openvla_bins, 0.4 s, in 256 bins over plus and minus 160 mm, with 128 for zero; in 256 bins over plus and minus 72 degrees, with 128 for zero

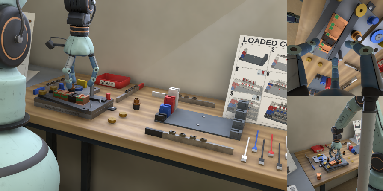R -213 -48 1040, -8 95 31, 38 -26 89, 65, tips 0 -50 147, 31 18 150, -31 18 150. Base. Camera 381, 7 -95 -31

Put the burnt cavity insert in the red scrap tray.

128 128 128 128 128 128 57 128 128 128 114 120 125 142 120 125 128 128 128
